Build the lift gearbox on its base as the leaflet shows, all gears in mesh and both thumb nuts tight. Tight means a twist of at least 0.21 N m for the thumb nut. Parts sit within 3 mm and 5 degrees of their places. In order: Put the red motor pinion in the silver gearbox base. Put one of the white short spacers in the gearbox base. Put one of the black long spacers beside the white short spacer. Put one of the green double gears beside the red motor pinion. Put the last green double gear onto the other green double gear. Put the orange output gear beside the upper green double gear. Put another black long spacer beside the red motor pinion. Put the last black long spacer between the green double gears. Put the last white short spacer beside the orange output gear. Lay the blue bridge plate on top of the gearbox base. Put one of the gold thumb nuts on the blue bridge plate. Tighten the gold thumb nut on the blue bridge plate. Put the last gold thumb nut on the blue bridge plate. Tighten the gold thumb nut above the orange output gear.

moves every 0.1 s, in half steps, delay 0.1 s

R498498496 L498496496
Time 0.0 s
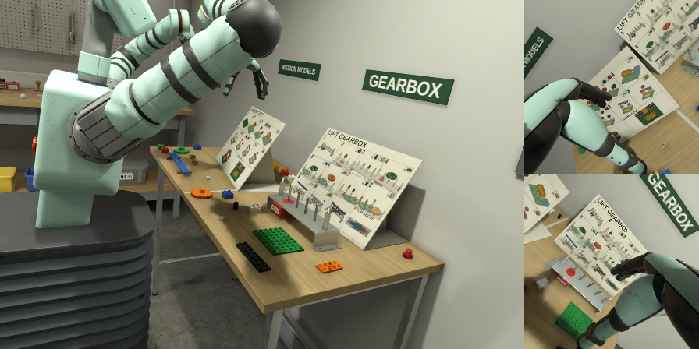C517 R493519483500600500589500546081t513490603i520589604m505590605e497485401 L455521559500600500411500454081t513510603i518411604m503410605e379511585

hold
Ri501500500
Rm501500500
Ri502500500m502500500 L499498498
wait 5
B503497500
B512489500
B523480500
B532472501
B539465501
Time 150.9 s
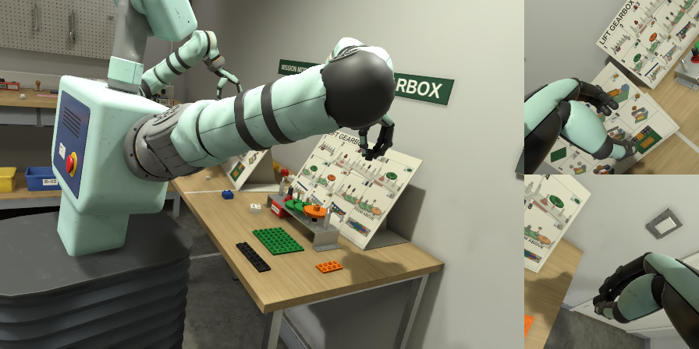C517 R567536435500600500599500516009t512528605i520549605m505548605e531502359 L479534557501600500405501468047t513490605i520432605m506431605e398535563

B501502475
B500501483
B500500491
hold
hold
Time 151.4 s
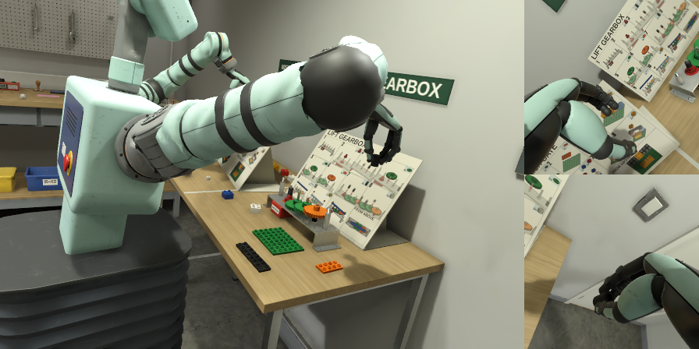C517 R567536425500600500600500509009t512528605i520549605m505548605e524502351 L488533554501600500403501475047t513490605i520432605m506431605e409535566

hold
R494480511500496500500
R488470527500490500500
R482488550500484500500
R476516573501476497500
R472536586502472499500
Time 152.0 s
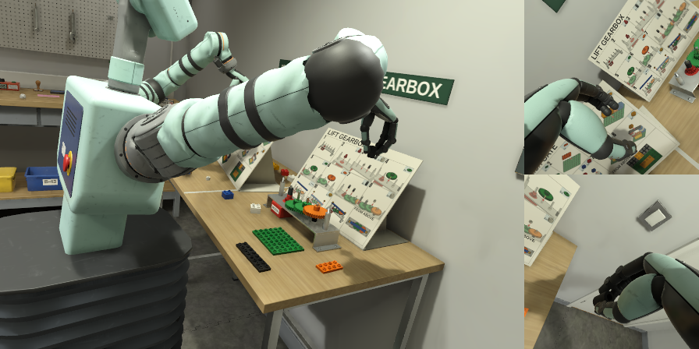C517 R565533432500600500599500516009t512528605i520549605m505548605e526499355 L488533553501600500403501475047t513490605i520432605m506431605e409535566

R471544589500470500500
R471546589500470500500
R469546589503470501500
R469546589503470501500
R469548589502470499500
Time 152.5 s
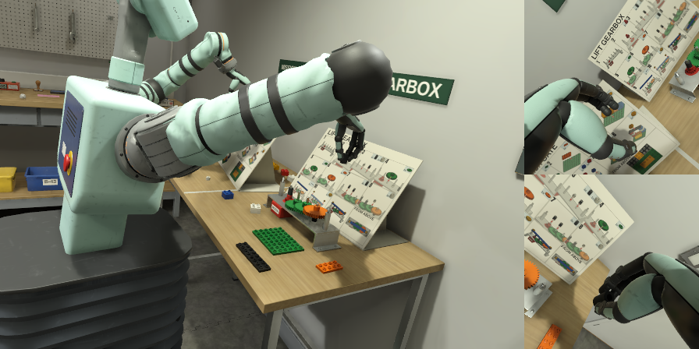C517 R558545457500600499590500543009t512528605i520549605m505548605e534499372 L488534554501600500403501475047t513490605i520432605m506431605e409535566

R470548591502470499500e523514578
R470548591503470501500e518518582
R471546590503470501500
R471548589502470499500
R471548589504470498500
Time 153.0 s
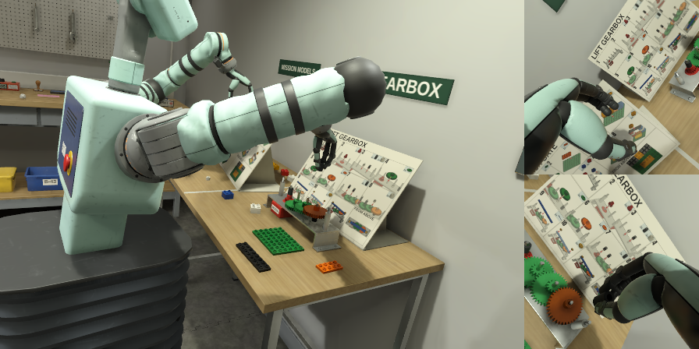C517 R550559483500600499575501566009t512528605i520549605m505548605e540503394 L487534554501600500403501475047t513490605i520432605m506431605e409535566

R472550586504470500500
R478554572502476499500
R482554552502482499500
R489546529502488499500
R496536511
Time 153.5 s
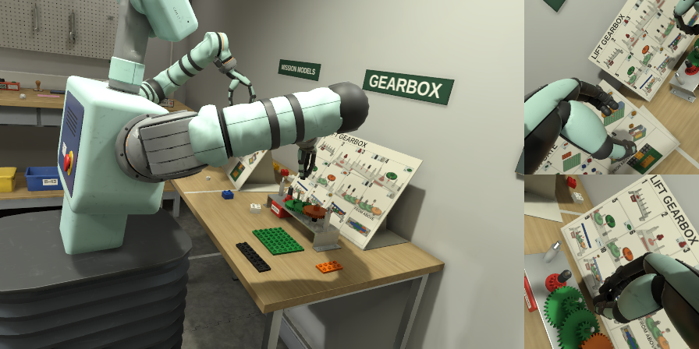C517 R543574504500600499557501582009t512527605i520549605m505548605e541513413 L487534554501600500403501475047t513490605i520432605m506431605e409535566

R498518501503498501500
R499504498
R499498498502500499500
hold
hold
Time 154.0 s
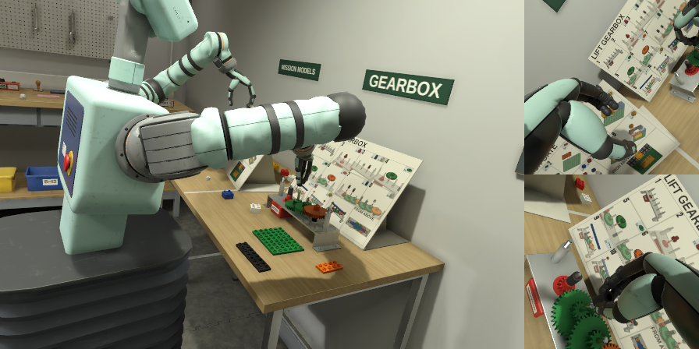C517 R543580506500600500555500584009t512527605i520549605m505548605e541517415 L487533554501600500403501475047t513490605i520432605m506431605e409535566

hold
R500496496
R502498495
R503502496
R503504496
R502506495
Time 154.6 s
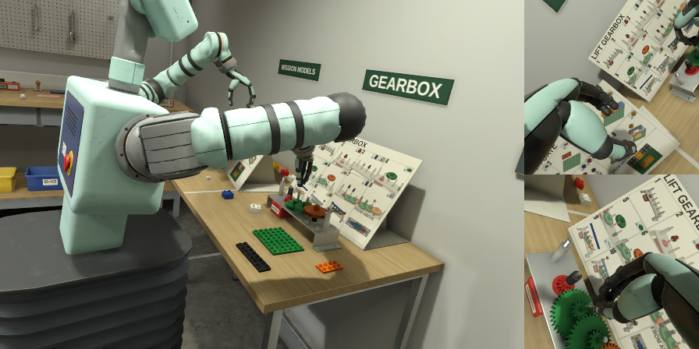C517 R543580506500600500555500584009t512527605i520549605m505548605e542517415 L487534554501600500403501475047t513490605i520432605m506431605e409535566

R500506496
R499508498
R499508498
R498508496
R498506496
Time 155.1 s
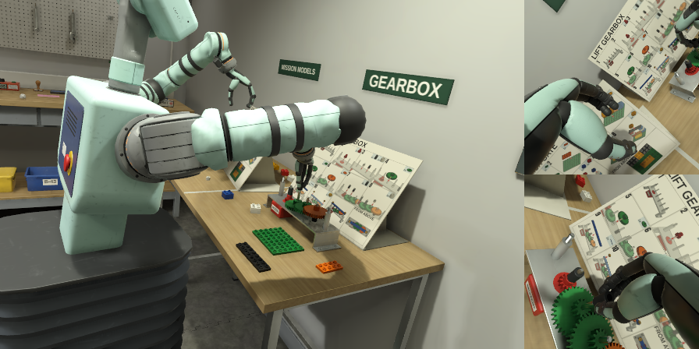C517 R543583506500600500555500584009t512527605i520549605m505548605e542518415 L487534554501600500403501475047t513490605i520432605m506431605e409535566

R499506498
R499508498
R498508496
R498506496t502513495
R499506498
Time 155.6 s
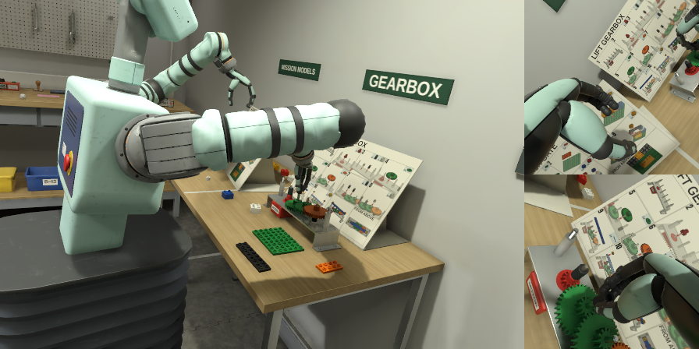C517 R543586506500600500555500584009t512528605i520549605m505548606e542520415 L487534554501600500403501475047t513490605i520432605m506431605e409535566

R501508497
R500508496
R498506496
R498506496
R498508496
